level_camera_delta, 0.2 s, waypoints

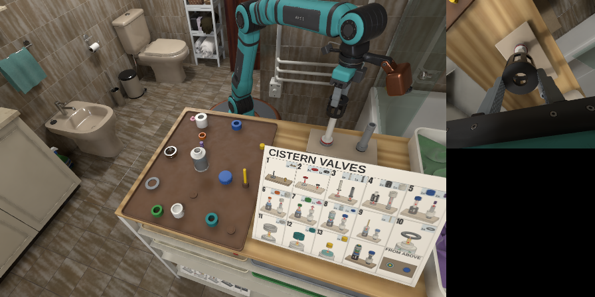R 319 504 631, 0 100 0, 68 0 74, 53. Base. Camera 737, -8 74 66, 99 11 0

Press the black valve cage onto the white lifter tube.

R503555500500499500490 B500500500
